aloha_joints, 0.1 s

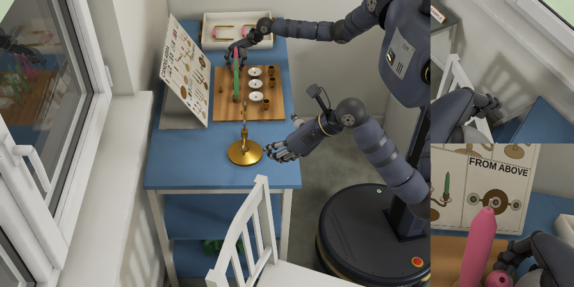R joints 4 40 17 74 45 -51 18, 519 -575 35, 21 26 -94, 80 -61 0, 33, tips 15 21 124, 24 69 125, 6 70 125, -10 40 66, -21 39 59. L joints 44 47 -14 118 63 -90 102, 551 218 394, 25 -80 -55, -75 -52 42, 96, tips 15 12 123, 21 -106 124, 4 -106 125, -13 -107 122, -28 -104 102. Torso joints 769. Base. Camera 843 1122 1332, -9 -69 -72, -98 18 -6
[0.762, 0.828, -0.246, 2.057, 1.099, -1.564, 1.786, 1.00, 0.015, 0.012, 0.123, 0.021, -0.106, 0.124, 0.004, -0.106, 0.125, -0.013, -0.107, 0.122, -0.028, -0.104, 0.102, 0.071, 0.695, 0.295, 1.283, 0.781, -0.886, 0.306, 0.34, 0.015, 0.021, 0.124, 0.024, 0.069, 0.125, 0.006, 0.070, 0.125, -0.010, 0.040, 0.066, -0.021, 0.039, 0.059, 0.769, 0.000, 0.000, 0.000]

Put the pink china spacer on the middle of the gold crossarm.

[0.762, 0.828, -0.246, 2.057, 1.099, -1.564, 1.786, 1.00, 0.015, 0.012, 0.123, 0.021, -0.106, 0.124, 0.004, -0.106, 0.125, -0.013, -0.107, 0.122, -0.028, -0.104, 0.102, 0.071, 0.695, 0.295, 1.283, 0.781, -0.886, 0.307, 0.18, 0.016, 0.031, 0.123, 0.023, 0.067, 0.124, 0.006, 0.066, 0.124, -0.010, 0.040, 0.064, -0.021, 0.039, 0.057, 0.769, 0.000, 0.000, 0.000]
